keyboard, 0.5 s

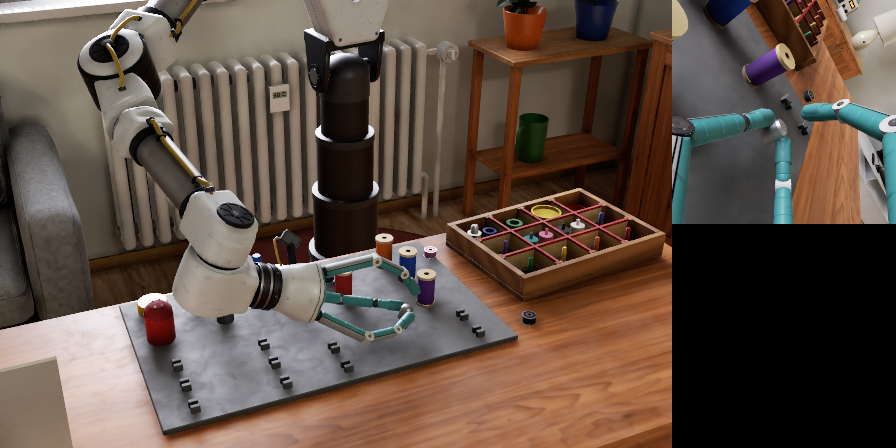R 93 649 992, 88 36 33, 47 -46 -75, 24, tips 0 -16 200, 21 12 199, -13 7 198. Base. Camera 1534, 0 46 89, 100 1 0

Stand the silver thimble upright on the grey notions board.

> f8 x15
